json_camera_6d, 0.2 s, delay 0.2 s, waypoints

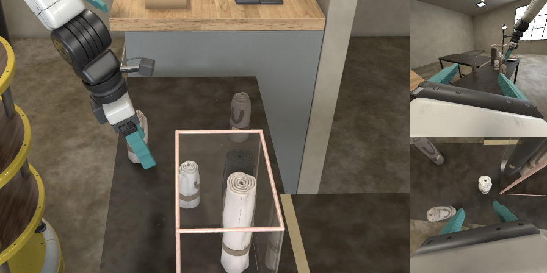R -123 21 1015, 30 69 66, 31 58 -75, 80. L -220 -374 1368, 62 53 -57, -76 57 -30, 110. Camera 770, 2 -80 -60
{"right": {"position": [-0.123, 0.021, 1.015], "rotation": [0.901, -0.431, 0.040, 0.310, 0.579, -0.754], "gripper": 0.080}, "left": {"position": [-0.220, -0.374, 1.368], "rotation": [-0.168, -0.620, -0.767, -0.762, 0.575, -0.297], "gripper": 0.110}}

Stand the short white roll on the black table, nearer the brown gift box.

{"right": {"position": [-0.113, 0.021, 1.015], "rotation": [0.918, -0.397, -0.010, 0.243, 0.583, -0.775], "gripper": 0.070}, "left": {"position": [-0.219, -0.373, 1.368], "rotation": [-0.169, -0.619, -0.767, -0.762, 0.575, -0.296], "gripper": 0.110}}
